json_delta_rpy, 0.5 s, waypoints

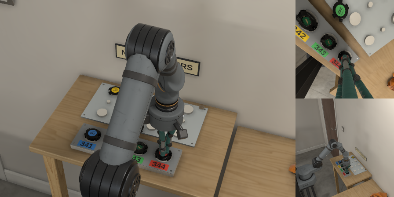R 566 4 33, 0 0 -100, 100 2 0, 2. Base. Camera -304 -238 1104, 69 23 -69, 33 -94 1

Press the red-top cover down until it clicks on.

{"arm": {"position": {"x": 0.1, "y": 0.3, "z": 4.9}, "rotation": {"roll": 0.0, "pitch": 0.6, "yaw": 0.1}, "grip": 0.00}, "base": {"forward": 0.0, "left": 0.4, "turn_left": 0.0}}
